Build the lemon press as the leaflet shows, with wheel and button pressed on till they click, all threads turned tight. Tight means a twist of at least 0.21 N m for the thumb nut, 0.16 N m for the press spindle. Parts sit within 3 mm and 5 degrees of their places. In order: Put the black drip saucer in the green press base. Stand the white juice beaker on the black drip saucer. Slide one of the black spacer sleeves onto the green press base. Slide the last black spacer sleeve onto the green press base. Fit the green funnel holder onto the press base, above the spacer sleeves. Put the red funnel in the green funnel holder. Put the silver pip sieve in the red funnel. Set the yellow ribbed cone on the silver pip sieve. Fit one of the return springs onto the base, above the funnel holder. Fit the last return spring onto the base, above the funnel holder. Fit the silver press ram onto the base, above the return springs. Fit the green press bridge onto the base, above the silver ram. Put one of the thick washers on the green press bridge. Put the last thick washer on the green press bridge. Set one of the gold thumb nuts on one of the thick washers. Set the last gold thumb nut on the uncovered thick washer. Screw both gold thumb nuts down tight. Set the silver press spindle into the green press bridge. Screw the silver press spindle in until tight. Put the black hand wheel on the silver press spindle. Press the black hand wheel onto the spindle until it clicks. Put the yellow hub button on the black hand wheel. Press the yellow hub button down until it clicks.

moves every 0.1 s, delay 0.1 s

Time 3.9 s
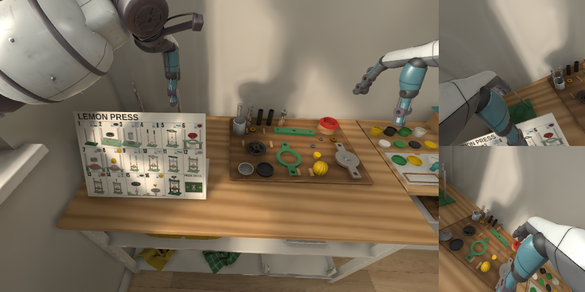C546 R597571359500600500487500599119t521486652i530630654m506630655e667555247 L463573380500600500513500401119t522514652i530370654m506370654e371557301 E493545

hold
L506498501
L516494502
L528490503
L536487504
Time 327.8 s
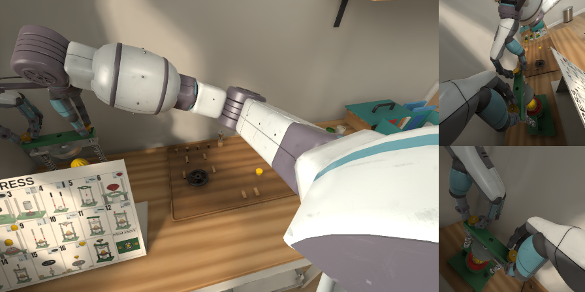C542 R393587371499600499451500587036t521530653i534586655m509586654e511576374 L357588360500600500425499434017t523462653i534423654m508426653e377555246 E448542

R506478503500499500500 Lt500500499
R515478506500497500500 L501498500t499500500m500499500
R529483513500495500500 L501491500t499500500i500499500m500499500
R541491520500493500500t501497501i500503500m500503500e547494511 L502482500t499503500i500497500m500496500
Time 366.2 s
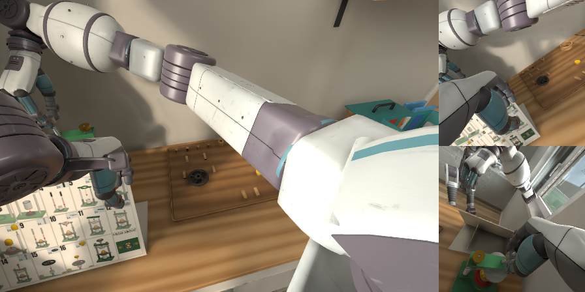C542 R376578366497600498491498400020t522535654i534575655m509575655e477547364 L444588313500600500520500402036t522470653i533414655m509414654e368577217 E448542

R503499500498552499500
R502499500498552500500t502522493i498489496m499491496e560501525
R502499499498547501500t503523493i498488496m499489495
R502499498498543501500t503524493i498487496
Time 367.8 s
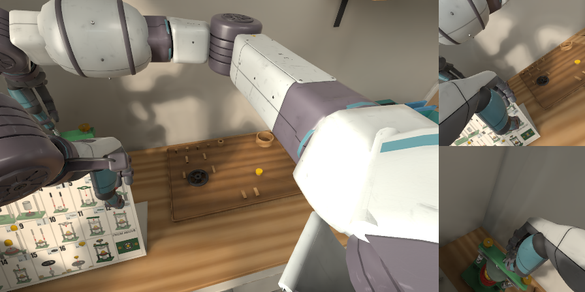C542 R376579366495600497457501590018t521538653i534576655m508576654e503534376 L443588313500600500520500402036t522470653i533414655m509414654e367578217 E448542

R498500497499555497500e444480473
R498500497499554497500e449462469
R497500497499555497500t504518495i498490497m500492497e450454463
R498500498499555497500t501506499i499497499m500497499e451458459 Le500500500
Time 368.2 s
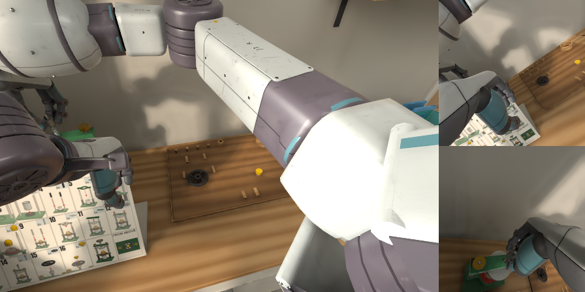C542 R375579366495600497536504593018t521538653i534576655m508576654e482525366 L443588313500600500520500402036t522470653i533414655m509414654e367577217 E448542

R497499498499547497500t499500500i500501500m499500500e459462460 Le500498500
R497499498500510499500t499500500m500501500e485460476
R499499499501469500500t500499500e518464500
R501499499501449501500t500498500i499499500m501499500
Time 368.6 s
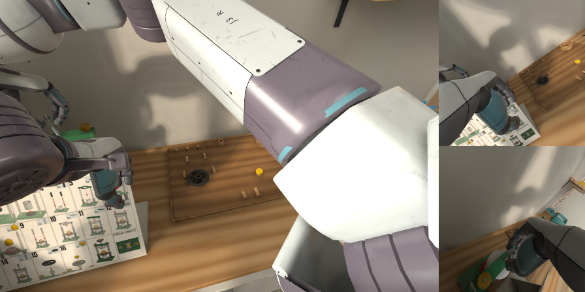C542 R375579366496600498568504574022t520538653i535580656m508579654e469508352 L443588313500600500520500402036t522470653i533414655m509414654e368577217 E448542

R501499499501445501500t500496499i499501499m500501499
R500499500501445502500t500494500i499505499m500505500
R499500500501445502500t501496500i499505499m501506500
R500500499501446502500i500503499m501505500e553508527
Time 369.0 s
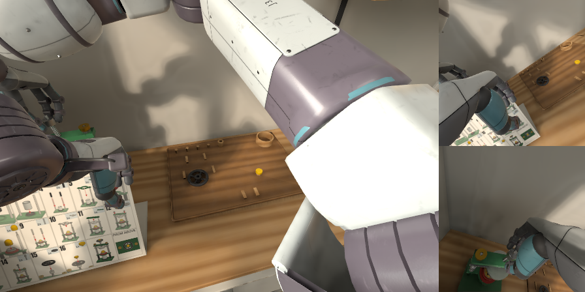C542 R375578366498600498492502600030t520533653i534583655m508583654e487502362 L443588313500600500520500402036t522470653i533414655m509414654e367577217 E448542

R502499500501447503500m500501500
R503498501501451503500i500499500m500499500e546515521
R502500502500456503500
R500500502500460502500e529518513
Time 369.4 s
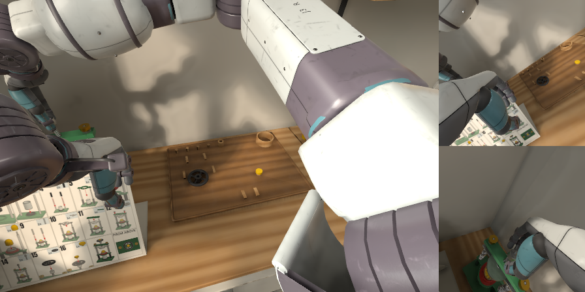C542 R375578365498600499425499566033t521532653i534585654m509585654e507507372 L443588313500600500520500402036t522470653i533414655m509414654e367578217 E448542

R500501502500464502500
R500500502499466502500e515518508
R501500502499467501500
R500500502500468501500e502528507
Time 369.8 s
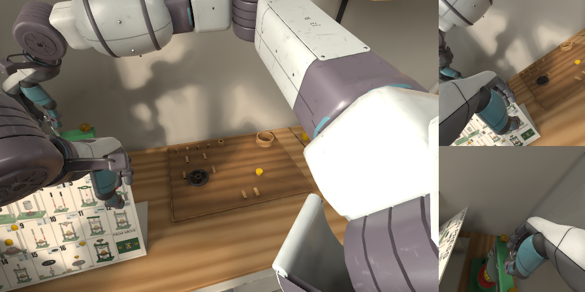C542 R376578366497600499402497518032t521532653i533584654m509584654e516514376 L443588313500600500520500402036t522470653i533414655m509414654e367577217 E448542

R500501501500468501500e497543507
R500501502500468500500e490550505
R499500502500466500500e480551500
R499502501500462500500e469553495
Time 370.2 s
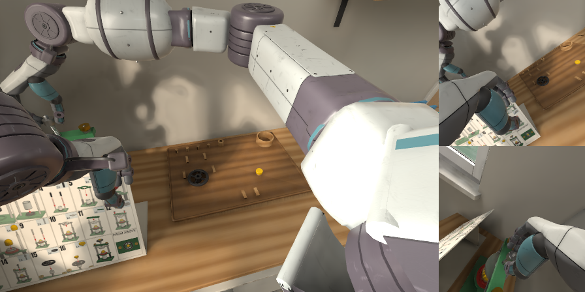C542 R376578366496600500405496469032t521532653i533584654m509584654e515530379 L443588313500600500520500402036t522470653i533414655m509414654e367577217 E448542

R500502501500458500500e458551489
R500503501501453500500e447538482
R499502501501449500500t500502500i500499500m500499500
R499501499501447499500t500505500i500496500m500496500
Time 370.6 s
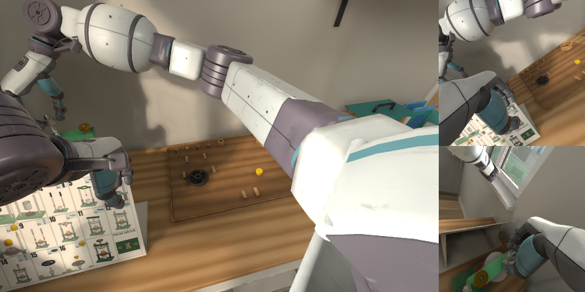C542 R376578367495600499444496417032t521532653i533584654m509584654e499550374 L443588313500600500520500402036t522470653i533414655m509414654e367577217 E448542

R499501498502450499500i500496500
R499499498502468498500t500504500i500496500m500496500
R500499499501488497500t500504500i500496500m500496500
Rt500499500i500496500m500496500
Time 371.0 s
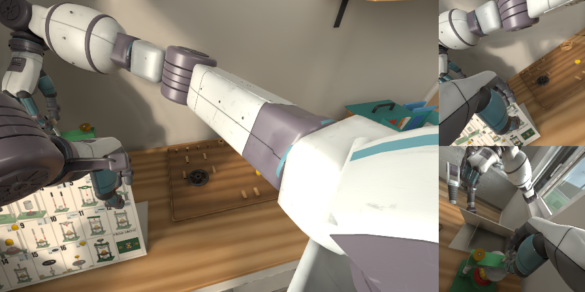C542 R376579367495600498498498400024t522536653i533580654m509579654e478548364 L443588313500600500520500402036t522470653i533414655m509414654e368577217 E448542

R502500499500500499500i501500500m500496500
Rt501506498i500498499m500499499
R500500500t501516496i499494498m500496498
Rt502524493i498490497m499493496
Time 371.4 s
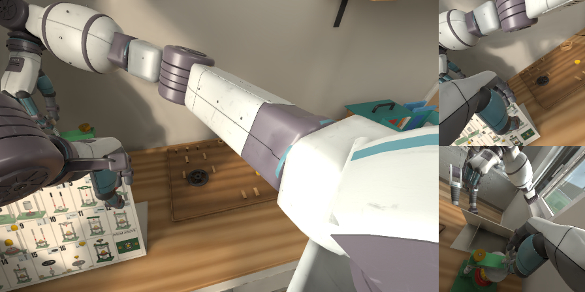C542 R376579366496600498499498400021t521536653i534577654m509577654e476548363 L443588313500600500520500402036t522470653i533414655m509414654e367577217 E448542

R500500499500504500500t502524493i498490497m499491496
R501500499499523499500e527505516
R501501500499543499500
R502501500498550499500
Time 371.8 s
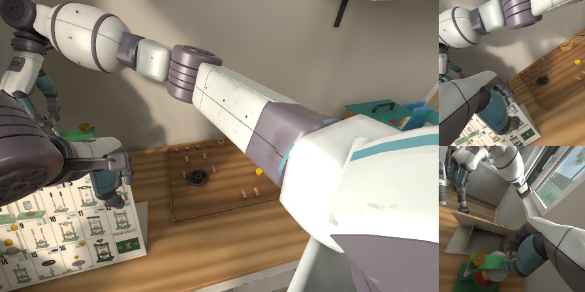C542 R376579367497600499476498403018t521538653i533577654m508576653e481548366 L444588313500600500520500402036t522470653i533414655m509414654e368577217 E448542

R501500499497550500500e559502524
R500501499497547501500
R501501498498543501500
R501501498498541500500e535492510
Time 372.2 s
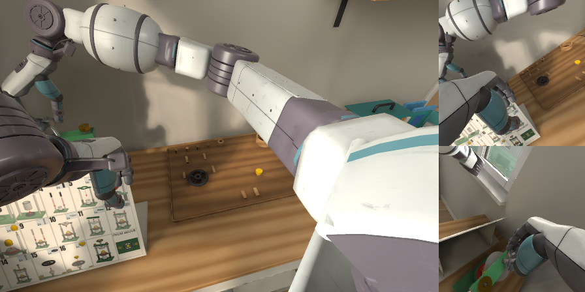C542 R376579367498600499418497443018t520539653i533577654m508577653e503550376 L443588313500600500520500402036t522470653i533414655m509414654e367577217 E448542

R500501498498539500500
R500500498499537500500
R500500498499537500500e512480503
R499501498499537500500
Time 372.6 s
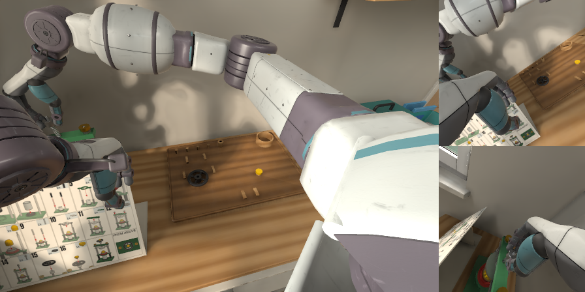C542 R376579366498600498400498497018t519539653i533577654m508577653e514546379 L443589313500600500520500402036t522470653i533414655m509414654e367578217 E448542

R499501498499537500500e499484500
R499501498499539499500
R499501498499542499500t505522493i498489496
R499501498499544499500e472489492
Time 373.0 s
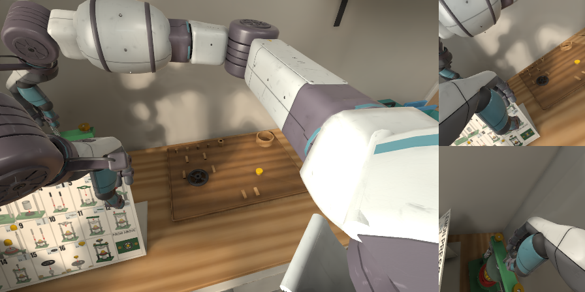C542 R376578366497600498415499552018t519539653i533577654m508577653e513537379 L444588313500600500520500402036t522470653i533414655m509414654e367577217 E448542

R498501498499548498500
R498501498499553498500e451490483
R498501498499555498500
R498501498499555497500e446485475
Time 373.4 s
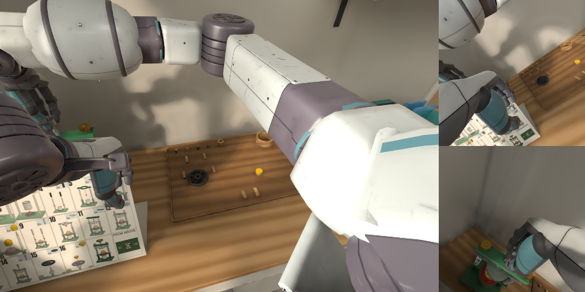C542 R375579366495600497472501596018t520539653i533577654m508577653e499534375 L443588313500600500520500402036t522470653i533414655m509414654e367577217 E448542

R498502498499555497500e446464469
R498502498499555497500t504519494i499491497m500492498e449453464
R498502499498555497500t502508498i500496499m500497499e452458461
R498502499498552497500t499500500i499500500m500500499e456464460
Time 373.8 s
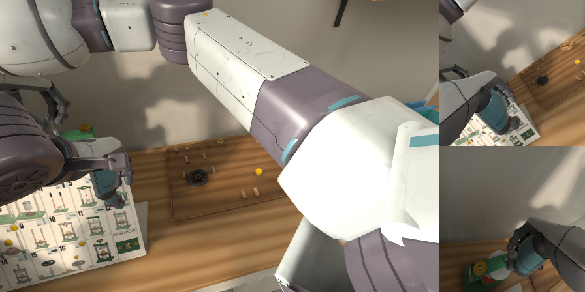C542 R375579366495600498551504586018t521539653i534577654m508577653e478522363 L443588313500600500520500402036t522470653i533414655m509414654e367577217 E448542

R498500499500518498500t499499500i499500500m500501500e481461473 Le499499498
R499500499501475500500i499500500e513466498
R501500499501452501500t500498500i500499500m500499500e535474515
R501500499501446501500t500497500i500501500m500501500
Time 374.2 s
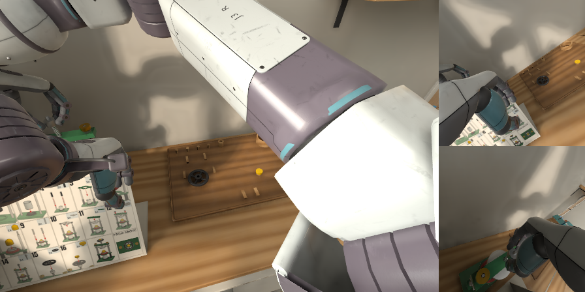C542 R375579366497600498555503583022t520538653i533580654m508580653e471506354 L443588313500600500520500402036t522470653i533414655m509414654e367577217 E448542

R500500499501445502500t500496500i500502499m500503500
R500501499501445502500
R501500500501445502500
R502499500501445503500e553512526
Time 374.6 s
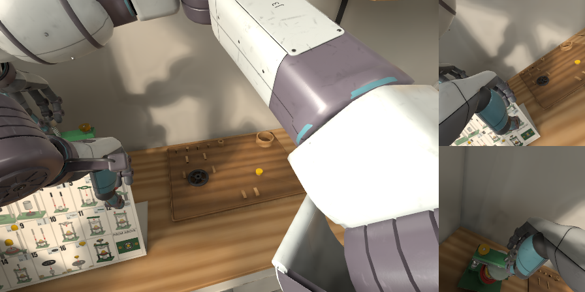C542 R375579365498600498476501597028t520534653i533582654m508583654e491503364 L443588313500600500520500402036t522470653i533414655m509414654e367577217 E448542

R502499501500450503500i500499500m500500499
R502499501500455503500e539516517
R501501501500459502500m500499499
R500500502500463502500m500499500
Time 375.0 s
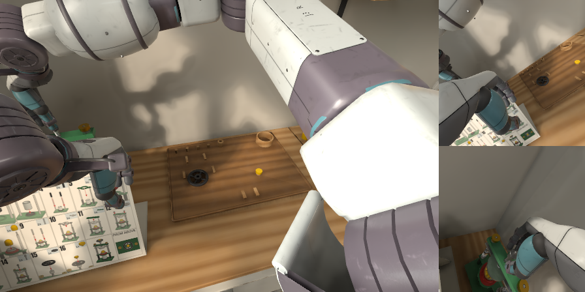C542 R375579365498600499418499557028t520534653i533581654m508583653e509509373 L443588313500600500520500402036t522470653i533414655m509414654e367577217 E448542

R500500502500466502500e515517508
R501500502500468502500t501499500m500500501
R500500502500469501500t501498500i500501501m501500501
R500501502500468501500i500502501m501501501e498540507
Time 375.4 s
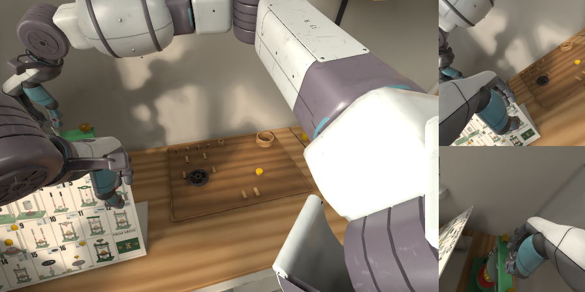C542 R376579366497600500400497509029t520533653i533581654m508583653e516516377 L443588313500600500520500402036t522470653i533414655m509414654e367577217 E448542

R499501502499468501500e492549506
R500502503499467500500t501500500i500501500e484553502
R500501502500463500500e474553497
R500501501501461501500e465550492
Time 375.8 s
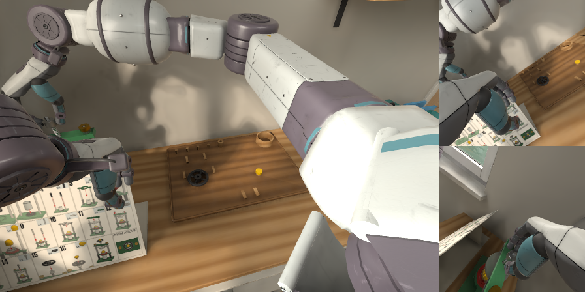C542 R376579366497600499408496460031t521532653i533583654m509583654e513535379 L443588313500600500520500402036t522470653i533414655m509414654e367577217 E448542

R500501500501457500500e453545484
R500501501501452500500
R499503500501448499500t500503500i500497500m500497500
R498501500502446499500t500504500i500496500m500496500
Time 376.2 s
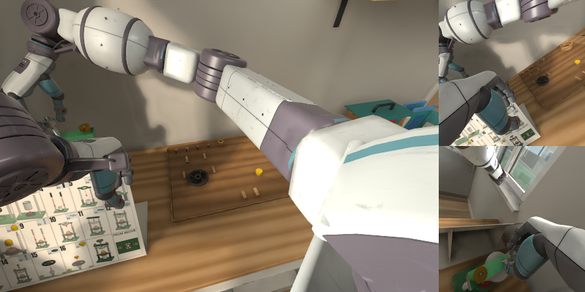C542 R376580367495600498453496412031t521532653i534583654m509583654e495552373 L443588313500600500520500402036t522470653i533414655m509414654e367577217 E448542

R498499498502459499500t500504500i500496500
R500499498501481499500t500503500i500496500m500496500
Rt500499500i500496500m500496500
Rt500499500i500495500m500496500
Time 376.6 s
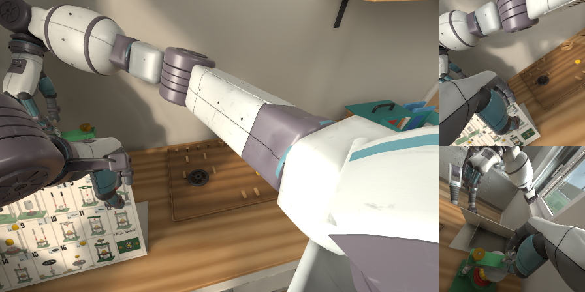C542 R376580367495600497499497400023t521535653i534578655m509578654e477549364 L443588313500600500520500402036t522470653i533414655m509414654e368577217 E448542

Ri500501500m500496501
Rt501507499i500498499m500499499
R499501500500505499500t501516496i499494498m500495497e505499503
R500501501500525499500t502521494i499491497m499492496
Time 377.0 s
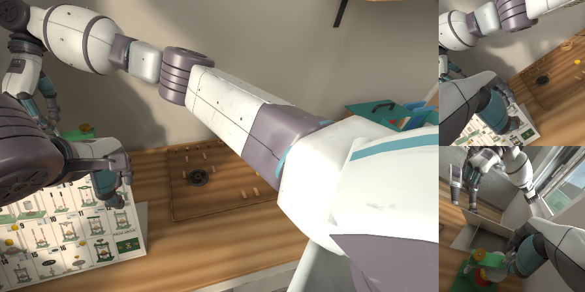C542 R376580367496600498498498400021t522535653i534577654m509576654e476548364 L443588313500600500520500402036t522470653i533414655m509414654e367577217 E448542

R501501501499544499500t502521494i498491497e551512527
R502501500498551499500t501515496i498493498m500495498
R502501500497550500500t502517495i498491497m500494497e558502524
R501501499497546501500t503519494i498489497m500492497
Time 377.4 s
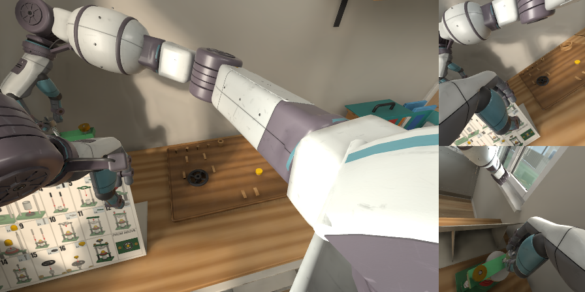C542 R375580367498600499440498420018t520537653i533576654m508576653e492551372 L443588313500600500520500402036t522470653i533414655m509414654e367577217 E448542

R501501498498543501500t504521494m500491497e543493514
R500501498498541500500
R500501498498538500500
R500501498499536500500e518487505
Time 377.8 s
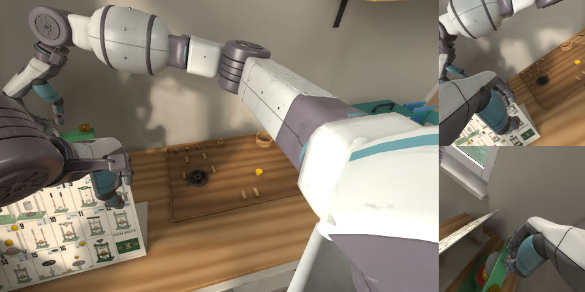C542 R375580367498600498404497472018t520537653i533576654m509576654e510548378 L443589313500600500520500402036t522470653i533414655m509414654e367577217 E448542

R500501498499536500500e511479503
R500501497499537500500
R500501497499538499500
R499501497499539499500e487488497
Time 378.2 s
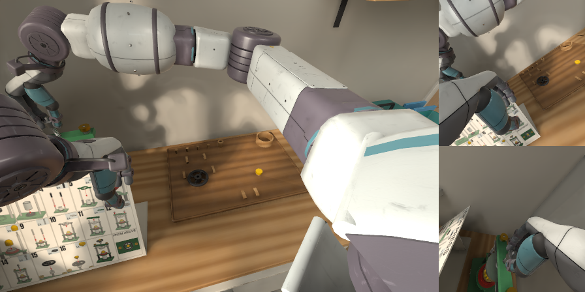C542 R375580367496600498404497526018t520538653i533576655m509576654e515541380 L443588313500600500520500402036t522470653i533414655m509414654e367577217 E448542

R499501497499542498500
R498501497499545498500e470490492
R498501497499549498500
R498501497499552498500e451490483
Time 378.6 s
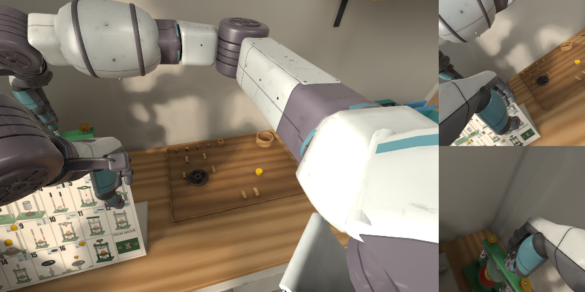C542 R375579366496600497439500579018t520538653i533576655m509576654e508536377 L443588313500600500520500402036t522470653i533414655m509414654e367577217 E448542

R497501497499554497500
R497502497499555497500e445483474
R497502497499555497500e447464469
R497502497498555496500t505517495i499491497m500493498e450455464
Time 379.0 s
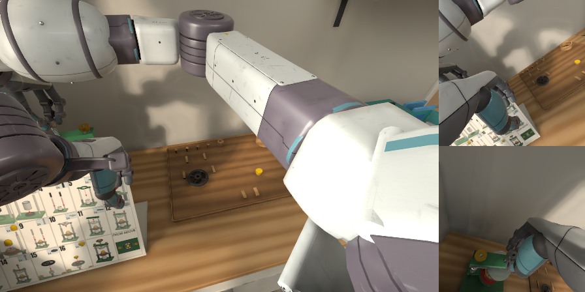C542 R375580366495600498515503599018t520538653i533576655m509576653e487532369 L443588313500600500520500402036t522470653i533414655m509414654e367577217 E448542

R497502498498555496500t502506498i499496499m500497499e452458460
R496502498499550497500t499500500i499500500m499500500e456464460
R496501498500514499500t499499500i499500500m500501500e483461475 Le500499500
R498500498501472500500i500500499e516464499
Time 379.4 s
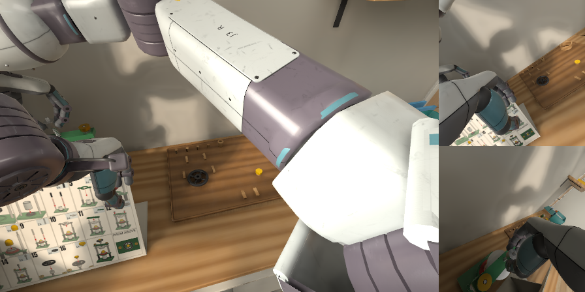C542 R375580366496600499576504564021t520537653i533578655m508578654e469515354 L443588313500600500520500402036t522470653i533414655m509414654e367577217 E448542

R501501499501450501500t500498500i500499499m501498499
R500501499501445501500t500497500i500501500m500500499
R499501499501444501500t501495500i499504500m500504500
R499500499501445502500i500505500m500505501e552501528
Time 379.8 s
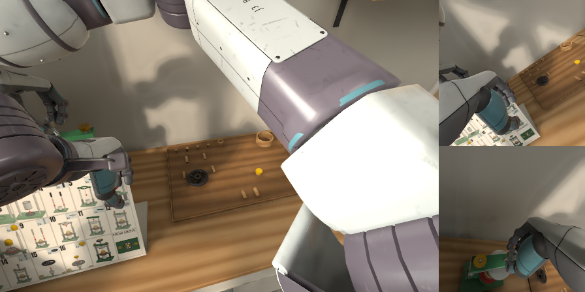C542 R375580366498600499515502599025t520535653i534580655m508580653e480504359 L443588313500600500520500402036t522470653i533414655m509414654e367577217 E448542

R500499499500446503500m501505501
R502499499500446503500i500501500e552511525
R503500501501450502500t501500500m500501500
R502499502501455502500m500499500
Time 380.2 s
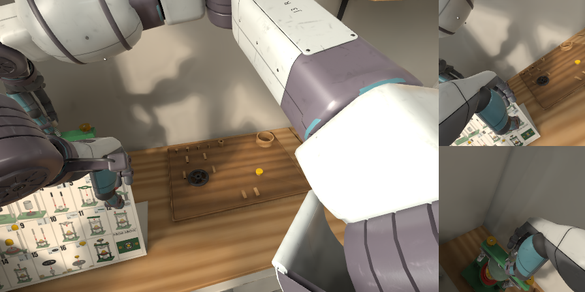C542 R375580365498600499438500579033t520532653i533584655m509586654e502507370 L443588313500600500520500402036t522470653i533414655m509414654e367577217 E448542

R501501502499460502500e529518513
R500501502499464502500
R500500502500467502500
R500499502500469502500e509517506
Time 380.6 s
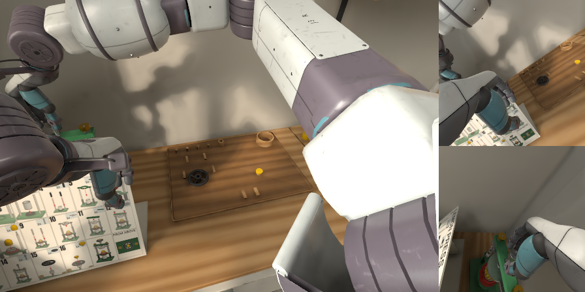C542 R376580365497600499405498531033t521532653i533584655m509585654e514513376 L443588313500600500520500402036t522470653i533414655m509414654e367577217 E448542

R500500502499469501500e503524506
R499500501499469501500e498541507
R500502502499469500500e493551506
R500501503500466500500e483551501
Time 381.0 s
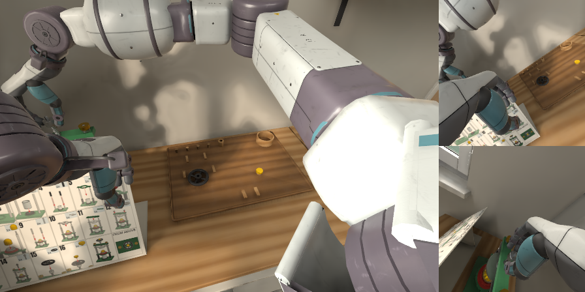C542 R376579365496600499401496484033t521532653i533584655m509585654e516524378 L444587313500600500520500402036t522470653i533414655m509414654e367576217 E448542

R499500502500463500500e473552495
R500502500500460500500e463549490 Le501503500
R500504500501456500500e451542484
R499503501501451499500t500499500i500499500m500499500e442522477
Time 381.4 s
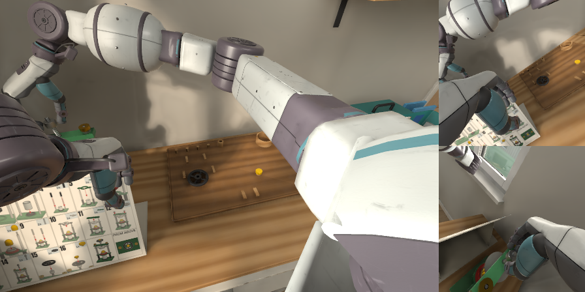C542 R375580366495600499421496439033t521532653i533584655m509584654e506546377 L443588313500600500520500402036t522470653i533414655m509414654e367577217 E448542

R499501500501448499500t500503500i500496500m500496500
R499501498502447499500i500495500m500495500
R499499498501462499500t500504500i500495500m500495500
R500499498501483498500t500503501i501500500m500495500
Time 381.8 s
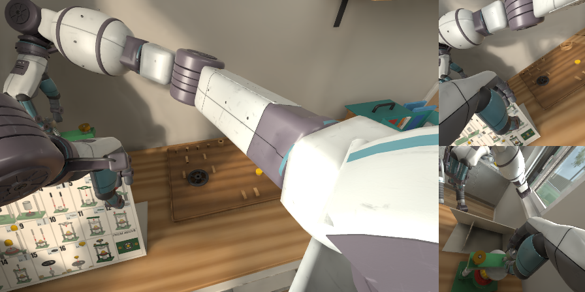C542 R375580367494600498491497400026t521534653i533580655m509580654e482550367 L443588313500600500520500402036t522470653i533414655m509414654e367577217 E448542

Rt500503501i500501500m500495500
Rt500498500m500495500
Rt500503500i500499500m500499500
Rt501512497i499494498m499495497
